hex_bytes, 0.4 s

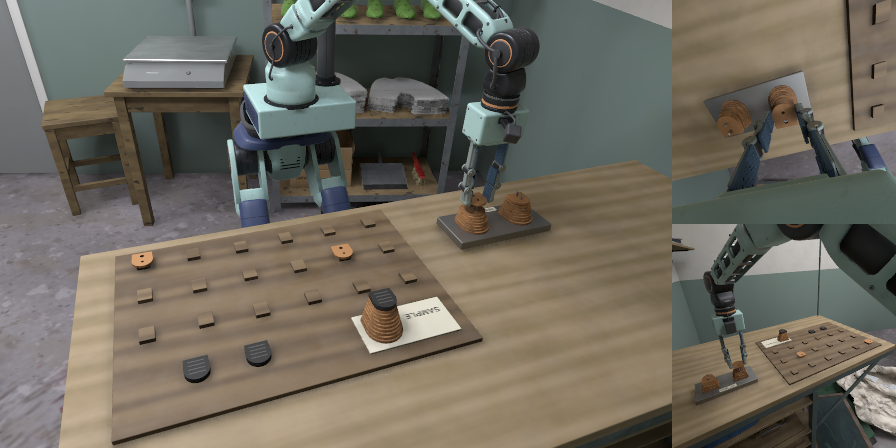R 298 490 848, -1 100 3, -95 0 -32, 39. Base. Camera 1407, 1 56 83, 100 -2 0

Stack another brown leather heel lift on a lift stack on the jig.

8057FE83F800800800C74800800800
